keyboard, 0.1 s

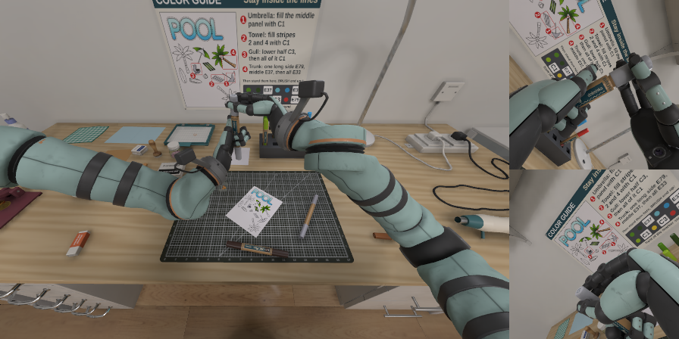R -40 132 322, -98 -6 21, 21 9 97, 5, tips 12 28 104, 20 44 105, 6 47 104. L 7 192 323, 92 -33 23, 22 -8 -97, 0, tips 54 -81 66, 20 -39 47, 5 -38 45. Base. Head 0 23. Camera 431, 0 69 72, 100 0 0

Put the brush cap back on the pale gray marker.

R> d1 s1 x1 thumb -1 -5 1 index 1 3 1 middle 0 2 1
